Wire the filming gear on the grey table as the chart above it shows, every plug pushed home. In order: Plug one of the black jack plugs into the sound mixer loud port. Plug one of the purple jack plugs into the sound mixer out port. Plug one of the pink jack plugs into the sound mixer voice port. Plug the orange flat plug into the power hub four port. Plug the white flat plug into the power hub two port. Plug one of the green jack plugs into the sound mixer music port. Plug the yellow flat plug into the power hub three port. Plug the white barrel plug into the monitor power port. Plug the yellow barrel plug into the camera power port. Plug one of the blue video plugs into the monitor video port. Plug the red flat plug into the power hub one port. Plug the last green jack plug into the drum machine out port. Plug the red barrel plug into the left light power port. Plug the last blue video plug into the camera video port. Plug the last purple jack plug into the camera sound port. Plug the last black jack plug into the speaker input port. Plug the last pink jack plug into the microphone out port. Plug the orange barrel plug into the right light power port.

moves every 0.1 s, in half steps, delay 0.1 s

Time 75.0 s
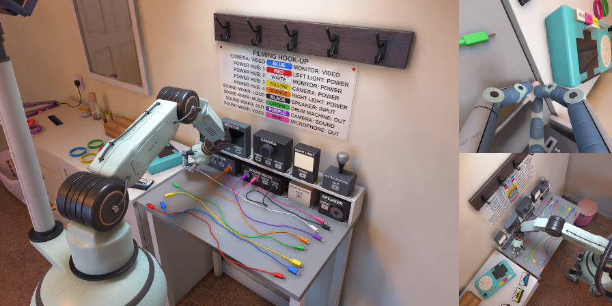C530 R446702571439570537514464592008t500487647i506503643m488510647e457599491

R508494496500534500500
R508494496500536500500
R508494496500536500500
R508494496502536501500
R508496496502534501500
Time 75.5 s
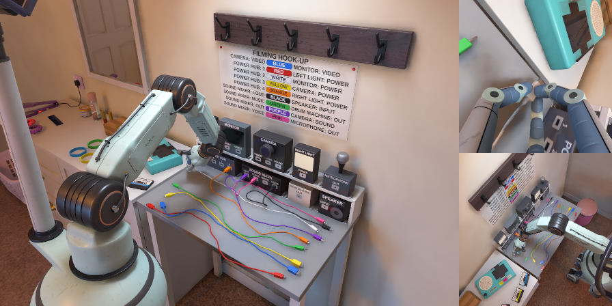C530 R449701570451570553541465584008t500487647i506503643m488510647e456589488

R508498496500534500500
R508496496500536500500
R508498496502536501500
R508500496502536501500
R507498498500536500500t500509495m506489495
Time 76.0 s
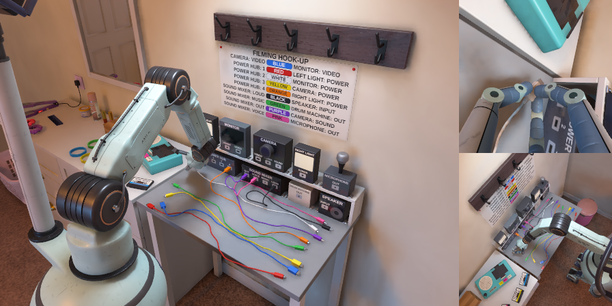C530 R452700569473569568569464563008t500487647i506503643m488510647e452583486

R507498498500536500500
R507500498502538501500
R508500499502538501500m507488495
R508500499500536500500i499499499m509487494
R510500497500536500500t500509496i498499499
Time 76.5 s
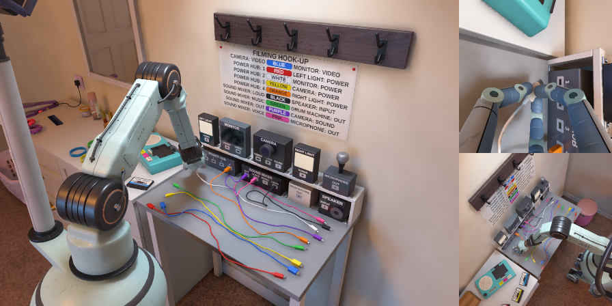C530 R455700569498568573587465536008t500487646i506503643m487510648e446579487

R508500499502538501500
R508500499502538501500
R507502498501536498500t500510495i498499499m512486492
R508500499501536498500t500509496i501500500m509488494
R508500499500538500500t500510495i499499499m511486492
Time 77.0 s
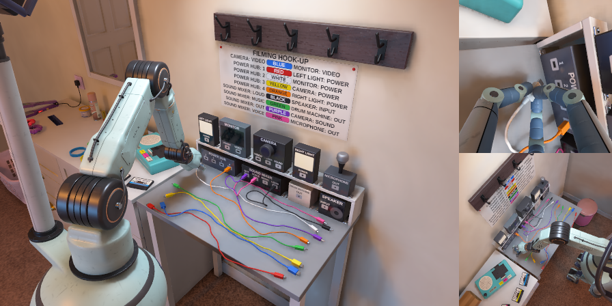C530 R458700568522568570594465504006t500487646i503502642m487510648e439578489

R508500499502538501500t500509495i501500500m510487493
R510502500503538500500t500511495i498499499m511486492
R515504504501536498500t500508496i501501501m508488494
R522506517500530500500t500510495i499500499m511487492
R528508527500524500500t500509496i501501501m509488494
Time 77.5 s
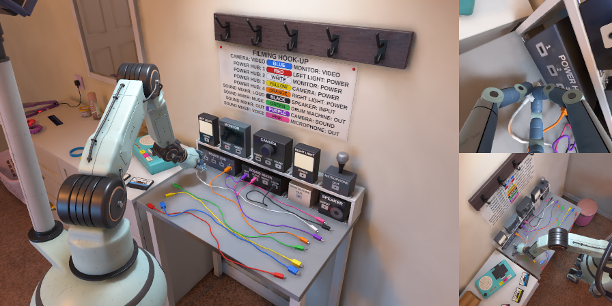C530 R462701568544567560590465472006t500487646i503502641m487510648e431580492

R526508528
R520508523500504500500
R511504511
R503500502
hold
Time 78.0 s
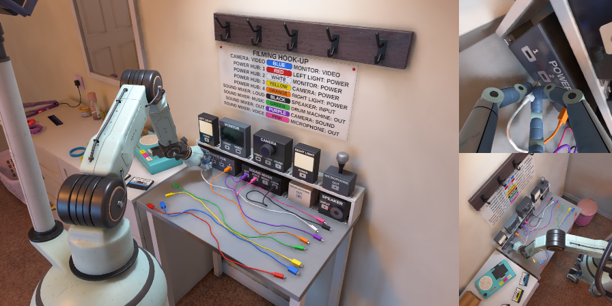C530 R467702574549567555587465465006t500487647i504503642m487510648e432586494

R500500500
Rm510487493
R502500504501498498500t500510495i499499499m511487493
R505498506500496497500i498499499
R505498506500496497500
R505498506501496498500m511487492
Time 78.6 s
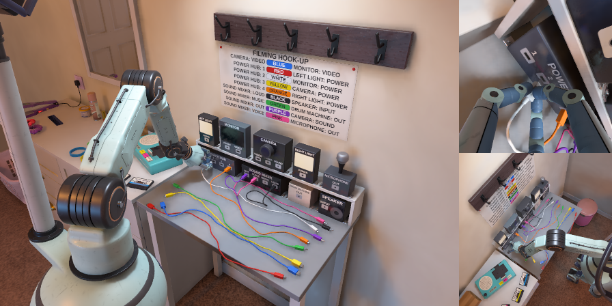C530 R467702575549567556587464466006t500487647i503502641m487510648e432586495

R506502505500496500500
R506504502500498500500
R504504501
R503502502
R504500505
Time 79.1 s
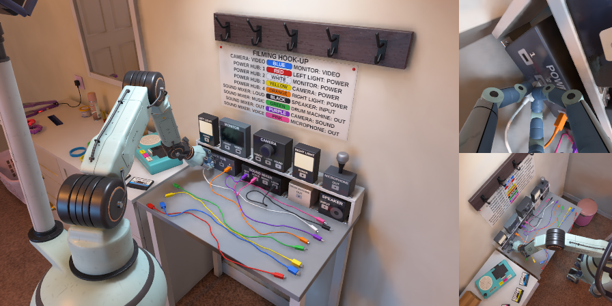C530 R469703576548566558588464468005t500487647i502502641m487510648e433587495

R504498505
R505498506
R507498508t500513493i498498498m513485491
R505500509t500515492i495497496m516484489
R505500509t500517491i494496495m518483487
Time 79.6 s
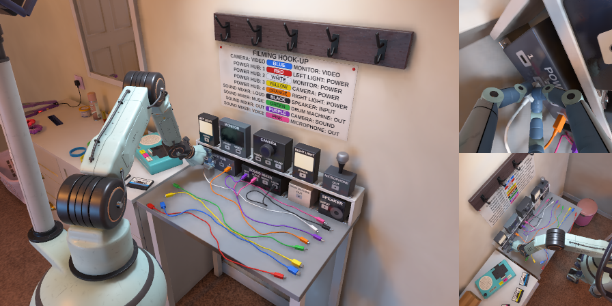C530 R469703577548566558588464468004t500487646i502501640m487509647e434587495

R507500508t500518490i492495495m521482485
Rt500520488i491495493m523480482
Rt500521487i491494493m524480481
hold
Rt500521488
R504502505
R505504506
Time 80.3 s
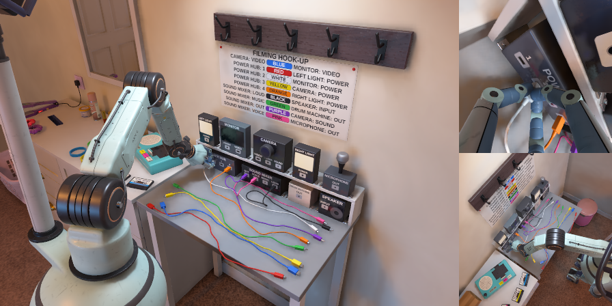C530 R470702577548566558588464468003t500488646i500500639m488509647e434588495

R505504509
R507502511
R510502510
R510502510
R509502512
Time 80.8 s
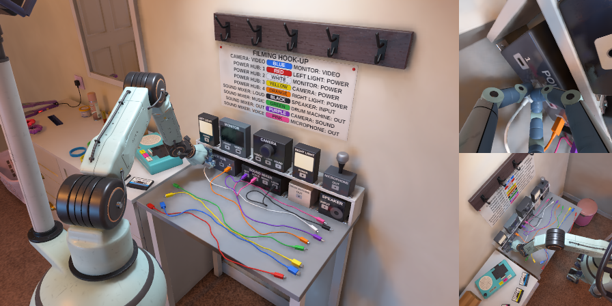C530 R470702578548566557588464468003t500488646i500500639m487509647e434588495

Ri492495495
hold
hold
R505504504t500511494i496497497m513489492
R500504500t500501500i500500499m501500500
R500504500t500498500i502501500m498501500
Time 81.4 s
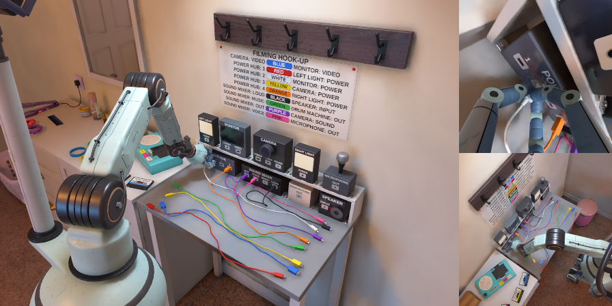C530 R470702578548567557588464468003t500487646i500500639m487509647e434588495

Rt500496500i504502500m496502500
R500502500t500495499i508505503m496501499
R498498496t500495500i511506505m496500499
R492490491i511506506m498499500
R487482485500498500500i509505505m500499500
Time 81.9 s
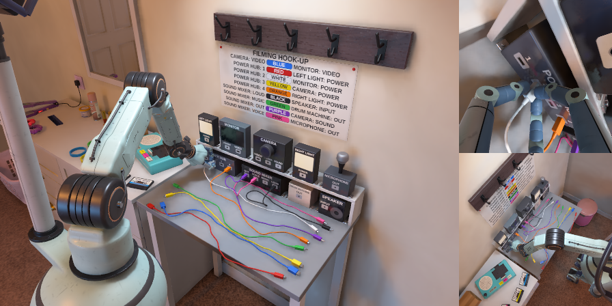C530 R470703577548566558588464468015t500481646i507504641m483511647e434588495

R480478474500490500500
R477480464498480499500i503502501
R480488467498472499500
R485498471499466502500i501501500
R487504472499464502500
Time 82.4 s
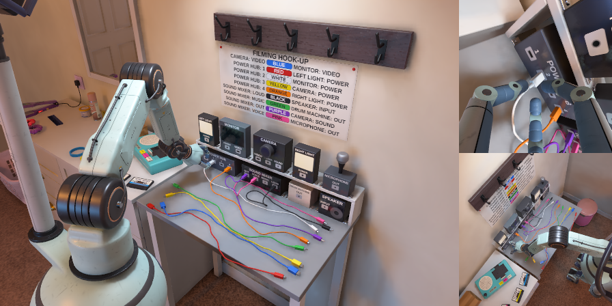C530 R465698570540566563591463481023t500480647i516509646m483510647e434579491

R485504473497464500500
R484504472497464500500
R485504471497462500500
R485504473497462500500
R487502475499462502500
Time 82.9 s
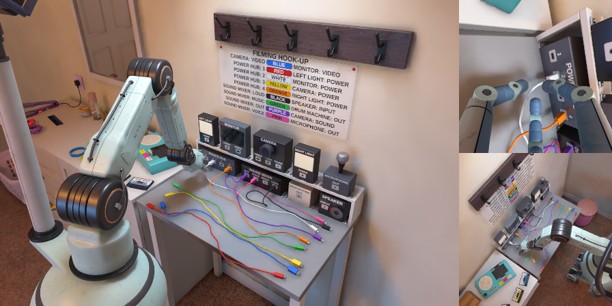C530 R460699563519567571593463510023t500480647i517510646m483510647e442576486

R485502473499464502500
R485502473498462499500
R485502473498462499500
R487504475497464500500
R487504475497462500500
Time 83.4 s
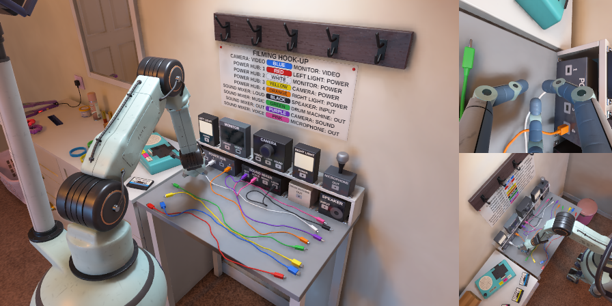C530 R455699555491569572582463545023t500480647i517510646m483510647e450575482

R485502473500462500500
R485502473500462500500
R484504475498462499500
R484506475497464500500
R485506473497464500500
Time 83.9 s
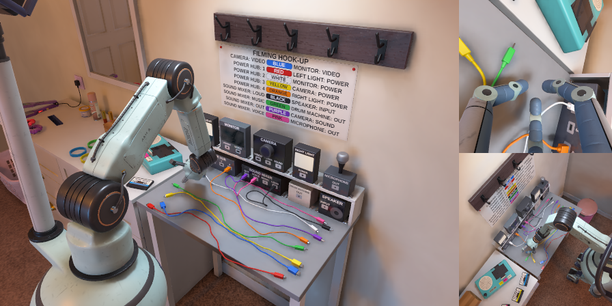C530 R450700548467570564561463571023t500480647i517510646m483510647e456576480

R487508475498462499500
R486508476498464499500
R488506480498470499500
R489504484500476500500
R495502491500486500500
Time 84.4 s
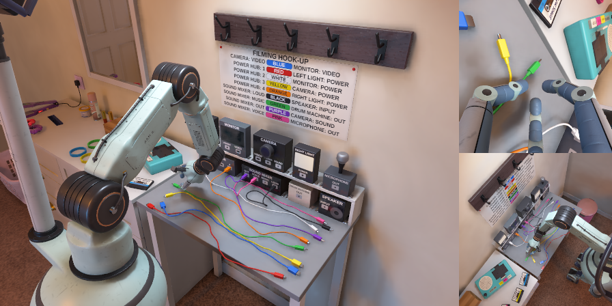C530 R446702541450571549535464587023t500480647i517510646m483510647e460578479

hold
hold
hold
R479510517
R461518533499498502500
